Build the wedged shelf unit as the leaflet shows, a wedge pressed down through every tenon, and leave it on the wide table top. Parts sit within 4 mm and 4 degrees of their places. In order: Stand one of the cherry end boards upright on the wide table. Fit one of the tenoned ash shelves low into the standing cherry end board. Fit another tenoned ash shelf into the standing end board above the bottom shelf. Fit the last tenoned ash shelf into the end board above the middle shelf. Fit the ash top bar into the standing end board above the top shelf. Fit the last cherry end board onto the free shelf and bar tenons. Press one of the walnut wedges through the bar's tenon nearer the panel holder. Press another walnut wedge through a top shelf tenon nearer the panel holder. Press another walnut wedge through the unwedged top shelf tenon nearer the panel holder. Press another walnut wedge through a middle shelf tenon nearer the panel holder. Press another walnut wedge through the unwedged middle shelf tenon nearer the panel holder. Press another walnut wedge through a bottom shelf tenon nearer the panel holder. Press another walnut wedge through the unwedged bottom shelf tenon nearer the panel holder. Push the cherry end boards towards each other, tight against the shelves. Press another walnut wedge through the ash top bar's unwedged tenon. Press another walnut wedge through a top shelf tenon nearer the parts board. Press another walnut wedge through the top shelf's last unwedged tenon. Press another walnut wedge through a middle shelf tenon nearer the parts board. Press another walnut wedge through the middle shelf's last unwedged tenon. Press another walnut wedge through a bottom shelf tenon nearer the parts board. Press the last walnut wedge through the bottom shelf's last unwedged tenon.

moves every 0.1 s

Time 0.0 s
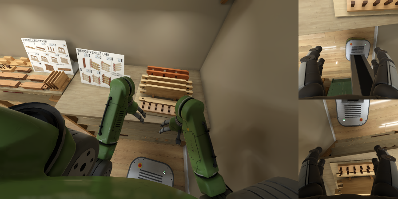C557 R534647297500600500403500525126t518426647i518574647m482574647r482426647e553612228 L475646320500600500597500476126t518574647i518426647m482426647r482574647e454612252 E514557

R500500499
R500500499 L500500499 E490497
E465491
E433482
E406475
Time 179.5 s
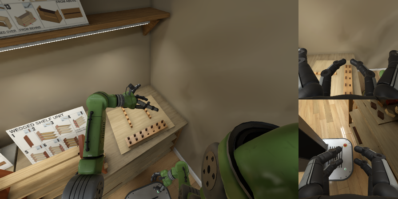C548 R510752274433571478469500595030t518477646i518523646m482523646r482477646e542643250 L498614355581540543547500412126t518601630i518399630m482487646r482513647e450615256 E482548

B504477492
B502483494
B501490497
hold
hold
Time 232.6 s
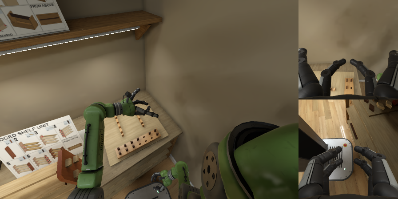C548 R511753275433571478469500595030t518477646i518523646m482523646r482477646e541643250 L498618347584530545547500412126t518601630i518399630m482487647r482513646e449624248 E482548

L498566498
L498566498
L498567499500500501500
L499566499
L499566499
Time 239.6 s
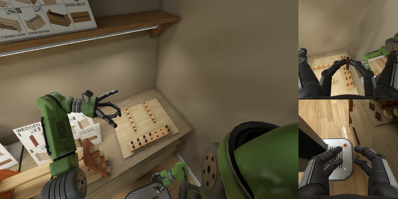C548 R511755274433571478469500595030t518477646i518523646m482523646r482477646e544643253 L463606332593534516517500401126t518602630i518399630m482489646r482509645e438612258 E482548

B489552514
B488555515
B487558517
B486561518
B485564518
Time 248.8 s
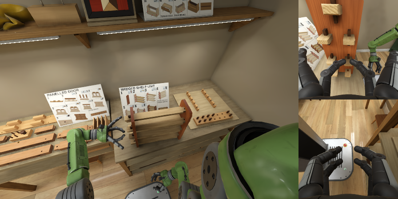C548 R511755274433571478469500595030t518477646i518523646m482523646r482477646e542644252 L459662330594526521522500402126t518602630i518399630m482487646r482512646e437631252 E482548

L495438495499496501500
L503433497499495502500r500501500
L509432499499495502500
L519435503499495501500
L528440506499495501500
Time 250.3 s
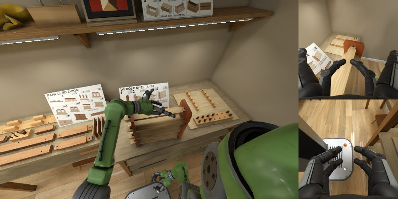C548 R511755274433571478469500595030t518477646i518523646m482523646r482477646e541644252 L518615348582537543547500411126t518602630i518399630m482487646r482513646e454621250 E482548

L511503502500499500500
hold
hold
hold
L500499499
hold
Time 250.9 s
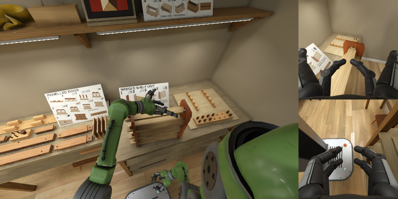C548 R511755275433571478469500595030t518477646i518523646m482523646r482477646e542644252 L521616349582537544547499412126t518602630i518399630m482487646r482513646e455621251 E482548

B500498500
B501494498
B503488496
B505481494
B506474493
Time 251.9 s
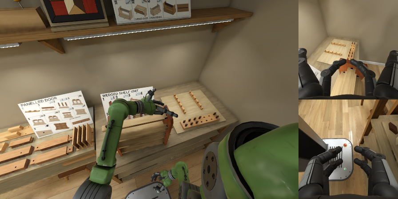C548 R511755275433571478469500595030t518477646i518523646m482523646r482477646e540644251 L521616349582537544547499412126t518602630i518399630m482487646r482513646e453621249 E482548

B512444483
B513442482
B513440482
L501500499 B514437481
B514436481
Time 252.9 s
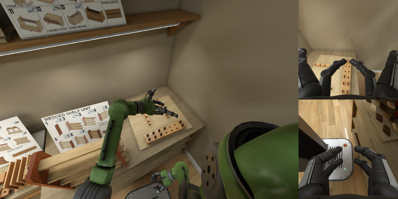C548 R511755274433571478469500595030t518477646i518523646m482523646r482477646e538644250 L521616348582537544547500412126t518602630i518399630m482487646r482513646e451621249 E482548

B512445484
B511449484
B510454486
B509458488
B508463489
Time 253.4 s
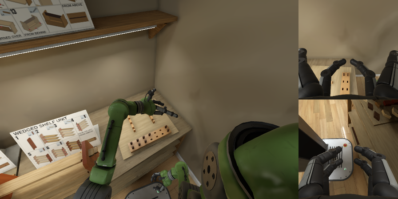C548 R510755274433571478469500595030t518477646i518523646m482523646r482477646e541643251 L521616348582538544547500412126t518602630i518399630m482487646r482513646e454621250 E482548

B507469490
B506476492
B504482495
B503489497
hold
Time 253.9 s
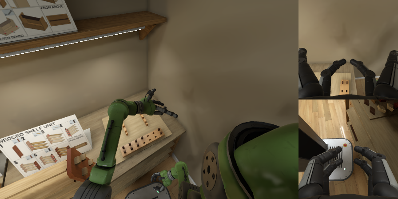C548 R510755274433571478469500595030t518477646i518523646m482523646r482477646e540643251 L520616348582538544547500412126t518602630i518399630m482487646r482513646e453621250 E482548

hold
hold
hold
hold
hold
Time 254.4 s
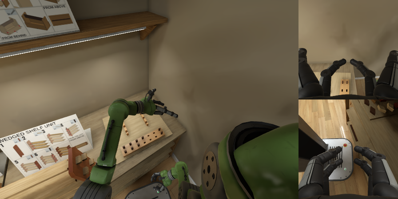C548 R511755275433571478469500595030t518477646i518523646m482523646r482477646e542644252 L521616349582537544547500412126t518602630i518399630m482487646r482513646e455621251 E482548

L501509500
L500521499
L499537498
L498551498
L498561498
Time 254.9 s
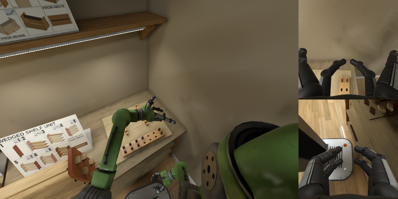C548 R511755275433571478469500595030t518477646i518523646m482523646r482477646e542644252 L521631349582537544547499412126t518602630i518399630m482487646r482513646e454626248 E482548

L499565498
L500565498
L500566499
L500565499
L499563498
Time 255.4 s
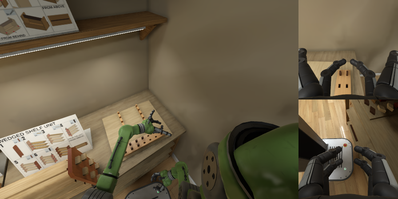C548 R511755275433571478469500595030t518477646i518523646m482523646r482477646e541644252 L521670348582537543547499412126t518602630i518399630m482487646r482513646e454634246 E482548

L499557498
L499550499
L499539499
L499530499
L500521499500500501500
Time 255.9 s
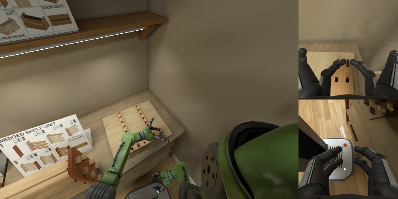C548 R511755274433571478469500595030t518477646i518523646m482523646r482477646e542644252 L521693348582537544547499412126t518602630i518399630m482487646r482513646e455639251 E482548

L500512499
L500505498
hold
L500499499
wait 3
L499499499
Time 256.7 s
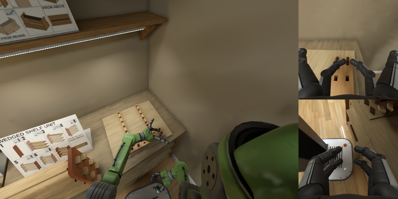C548 R511755274433571478469500595030t518477646i518523646m482523646r482477646e542644252 L521695348582538544547500412126t518602630i518399630m482487646r482513646e455639252 E482548

hold
hold
hold
L503503501
L506507503
L508509504501500500500
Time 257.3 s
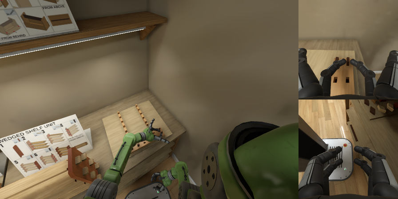C548 R511755275433571478469500595030t518477646i518523646m482523646r482477646e542644252 L522698349582538543547500412126t518602630i518399630m482487646r482513646e456639254 E482548

L507510504
L505509502
L502506501
L501503499
hold
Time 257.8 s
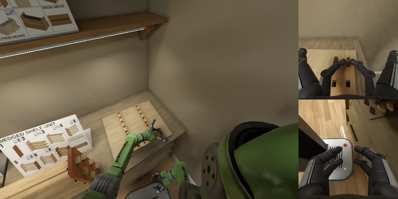C548 R511755274433571478469500595030t518477646i518523646m482523646r482477646e542644252 L524701350582537544547500412126t518602630i518399630m482487646r482513646e457639258 E482548

hold
hold
Lm500510497r500490497
hold
Lm500511496r500489496
Lm500514495r500487495
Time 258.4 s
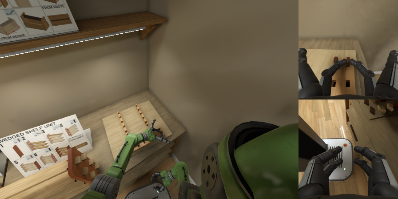C548 R511755274433571478469500595030t518477646i518523646m482523646r482477646e542644252 L524701350582537544547500412126t518602630i518399630m482490646r482511646e457639258 E482548

Lm500514494
hold
Lm500513494
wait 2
L500495499
L499489499
L499479499
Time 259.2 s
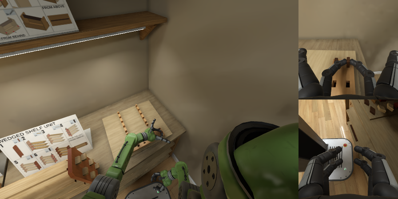C548 R511755274433571478469500595030t518477646i518523646m482523646r482477646e542644252 L524699350582537544547500412126t518602630i518399630m482490646r482510646e457639257 E482548

L498469498
L496455498
L494442497500500499500
L492433496
L490429496501500499500
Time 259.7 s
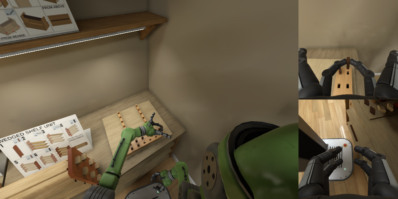C548 R511755275433571478469500595030t518477646i518523646m482523646r482477646e542644252 L522674349582537544547500412126t518602630i518399630m482490646r482510646e454636248 E482548

L490427496
L490428496
L485431495501501498500
L478436492501501497500
L464448487501501497500
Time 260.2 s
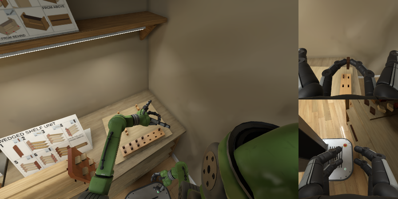C548 R511755274433571478469500595030t518477646i518523646m482523646r482477646e541644252 L514636347582535545548500412126t518602630i518399630m482490646r482510646e452629243 E482548

L450459483502501496500
L441467480503502495500
L437470479503502495500
L436471479503502495500
L436471479503502494500
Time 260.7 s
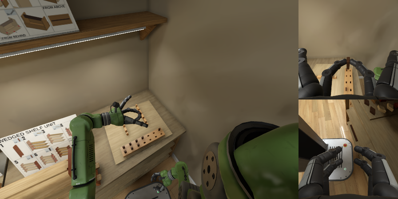C548 R511755275433571478469500595030t518477646i518523646m482523646r482477646e542644252 L487619338585527545547500411126t518602630i518399630m482490646r482510646e447625238 E482548

L436472479502502494500
L436472479502501495500
L437472480503501495500
L442474481503502495500
L456479485
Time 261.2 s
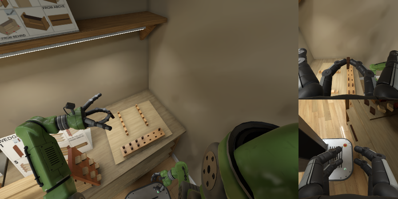C548 R511755275433571478469500595030t518477646i518523646m482523646r482477646e542644252 L450602326588516544545500411126t518602630i518399630m482490646r482510646e439619241 E482548

L471486490502501498500
L486493495
hold
hold
hold
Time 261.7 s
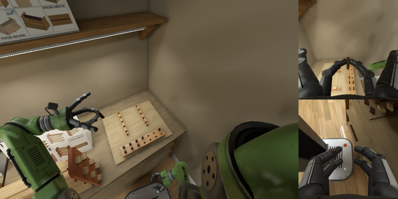C548 R511755275433571478469500595030t518477646i518523646m482523646r482477646e542644252 L442598323589514544544500410126t518602630i518399630m482490646r482510646e436617243 E482548

hold
hold
B500502500
B499506500
B497512500
B495519500
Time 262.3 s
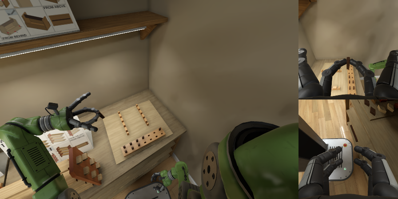C548 R510755274433571478469500595030t518477646i518523646m482523646r482477646e541644251 L442598323589514544544500410126t518602630i518399630m482490646r482510646e434617242 E482548

B493526500
B492532500
B490537500
B489542500
B488546500
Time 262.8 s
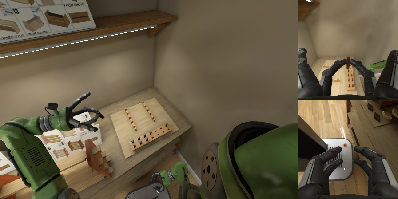C548 R511755274433571478469500595030t518477646i518523646m482523646r482477646e541644252 L442599323589514544544501410126t518602630i518399630m482490646r482510646e435617243 E482548

B487551499
B486555499
B485558500
B485560500
B484563500
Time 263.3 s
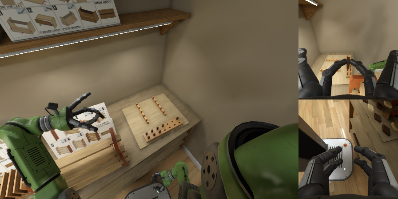C548 R511755274433571478469500595030t518477646i518523646m482523646r482477646e539644250 L442598323589514544544501410126t518602630i518399630m482490646r482510646e432617241 E482548

B484565500
B483565500
B483565500
B483564500
B484563499
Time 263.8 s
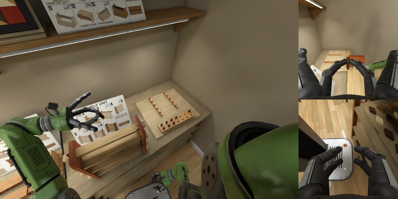C548 R511755275433571478469500595030t518477646i518523646m482523646r482477646e539644250 L442599323589514544544501410126t518602630i518399630m482490646r482510646e433617241 E482548

B485561499
B485559500
B486556500
B487552500
B488548500
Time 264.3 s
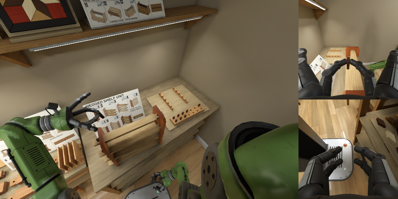C548 R512755275433571478469500595030t518477646i518523646m482523646r482477646e543644253 L442599323589514544544501410126t518602630i518399630m482490646r482510646e436617244 E482548

B488543500
B490538500
B492532500
B494526500
B495520499
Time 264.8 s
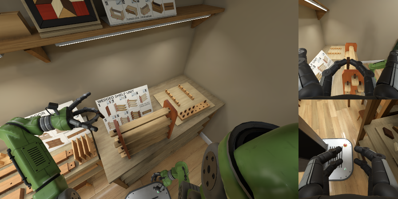C548 R512755275433571478469500595030t518477646i518523646m482523646r482477646e543644253 L443598324589514544544501410126t518602630i518399630m482490646r482510646e436617244 E482548

B496514500
B498507500
hold
hold
hold
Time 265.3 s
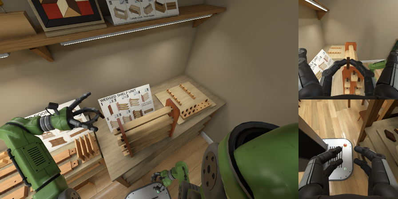C548 R511755275433571478469500595030t518477646i518523646m482523646r482477646e542644253 L442598323589514544544501410126t518602630i518399630m482490646r482510646e436617243 E482548

hold
hold
hold
L500513498
L501529499
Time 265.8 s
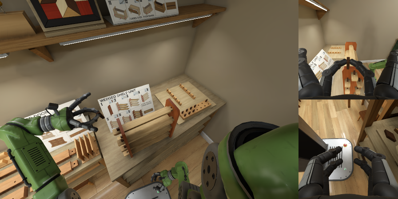C548 R511755275433571478469500595030t518477646i518523646m482523646r482477646e542644252 L442601323589514544544501410126t518602630i518399630m482490646r482510646e436618243 E482548

L501548499
L501562499
L500569499
L500570499
L500570499499499500500
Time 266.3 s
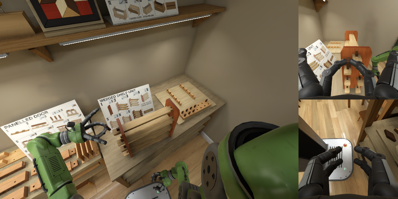C548 R511755275433571478469500595030t518477646i518523646m482523646r482477646e542644252 L442633323589513544544501410126t518602630i518399630m482490646r482510646e439627240 E482548

L500571499
L500571499
L500571499
L501569500500499501500
L502565500
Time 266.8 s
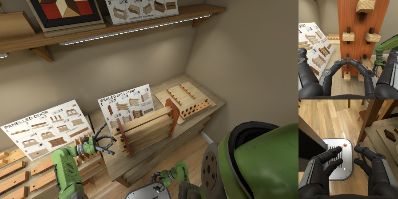C548 R511755275433571478469500595030t518477646i518523646m482523646r482477646e542644252 L442672323589512544544500410126t518602630i518399630m482490646r482510646e435636243 E482548

L508550503
L514532506
L518516507
L517506507
L513502505
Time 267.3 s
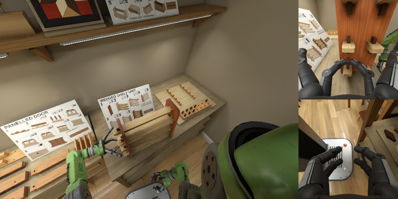C548 R511755274433571478469500595030t518477646i518523646m482523646r482477646e542644252 L449688326589513544545500411126t518602630i518399630m482490646r482510646e434639248 E482548

L508501503
hold
hold
L500499499
hold
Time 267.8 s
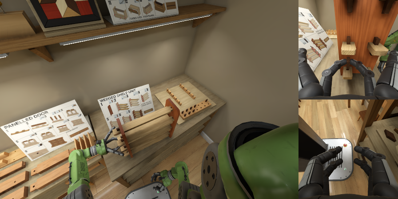C548 R511755275433571478469500595030t518477646i518523646m482523646r482477646e542644252 L451689327589513545545500411126t518602630i518399630m482490646r482510646e435639248 E482548

hold
hold
L501499499
L502499499
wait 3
L501501500
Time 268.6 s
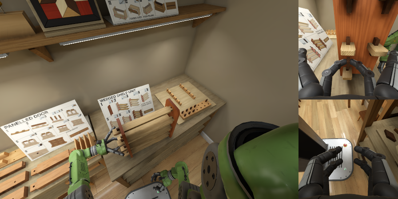C548 R511755275433571478469500595030t518477646i518523646m482523646r482477646e542644252 L451689327588514545545500411126t518602630i518399630m482490646r482510646e435639247 E482548

L501502501499500501500
L502503502499500503500
L504504502498500504500
L504504501498500505500
L504504501498500505500
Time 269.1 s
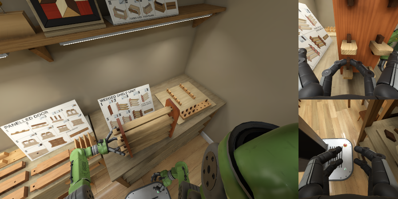C548 R511755275433571478469500595030t518477646i518523646m482523646r482477646e542644252 L452691328588519544545500411126t518603629i518399630m482490646r482510646e436639247 E482548

L504505501498499505500t501498502
L504504502497499505500t501496503
L504503502498500504500t501495504
L503501502499500503500t501495504
L502500501499499502500t501494505
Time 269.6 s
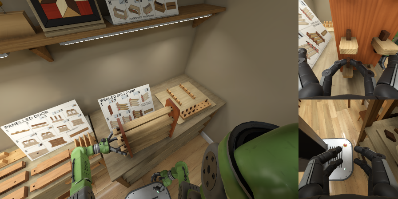C548 R511755275433571478469500595030t518477646i518523646m482523646r482477646e542644252 L454693329586527543544501410126t518600631i518399630m482490646r482510646e437639246 E482548

hold
hold
L502500500499500501500
L502501500499500502500
L503502500499500503500
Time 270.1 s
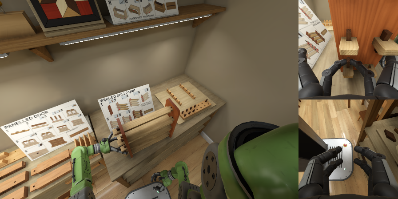C548 R511755275433571478469500595030t518477646i518523646m482523646r482477646e542644252 L454694329586529543544501410126t519597634i518399630m482490646r482510646e438639246 E482548

L503503500499499503500
L502505499t499506495
L501508499498500500500
L501509500498500499500
L501508500499499499500
